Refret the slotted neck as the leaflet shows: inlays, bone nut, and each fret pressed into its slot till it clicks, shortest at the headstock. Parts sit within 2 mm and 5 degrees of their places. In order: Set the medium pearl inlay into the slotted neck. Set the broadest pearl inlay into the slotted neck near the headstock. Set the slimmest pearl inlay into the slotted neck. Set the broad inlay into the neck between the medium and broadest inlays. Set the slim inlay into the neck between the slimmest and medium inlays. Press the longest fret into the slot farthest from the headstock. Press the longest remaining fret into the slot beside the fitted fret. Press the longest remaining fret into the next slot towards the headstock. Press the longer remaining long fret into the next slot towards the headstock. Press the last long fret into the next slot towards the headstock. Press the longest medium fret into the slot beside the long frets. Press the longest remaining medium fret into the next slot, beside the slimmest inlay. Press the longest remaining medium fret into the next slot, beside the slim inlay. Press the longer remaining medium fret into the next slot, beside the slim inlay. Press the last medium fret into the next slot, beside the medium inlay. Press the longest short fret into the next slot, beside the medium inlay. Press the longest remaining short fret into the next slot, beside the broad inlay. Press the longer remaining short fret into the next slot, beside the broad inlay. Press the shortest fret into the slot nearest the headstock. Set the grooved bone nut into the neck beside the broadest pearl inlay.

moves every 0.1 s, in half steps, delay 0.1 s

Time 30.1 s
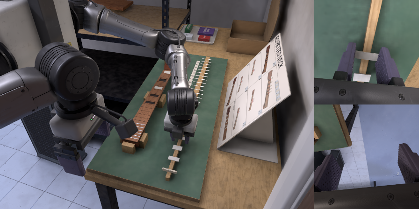C539 R464596331500600500472500404094e401558280 L517653395507598520595500469035e509602467

L500500500500500500510
L500500500500500500507
hold
hold
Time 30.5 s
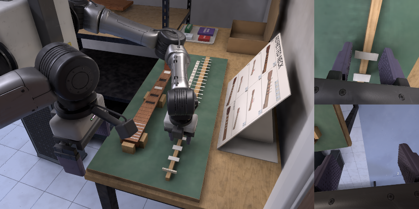C539 R464596331500600500472500404094e401558280 L517653395507598520595500469045e509602467

L500498500
hold
L500498500500500500487
hold
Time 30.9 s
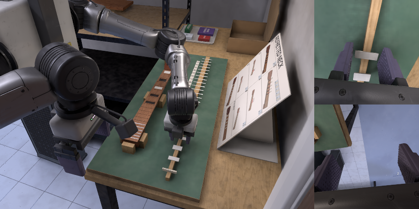C539 R464596331500600500472500404094e401558280 L517652395507598520595500469035e509602467

hold
hold
L500500500500500500493
L500500500500500500504
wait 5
L498476503
L492454509
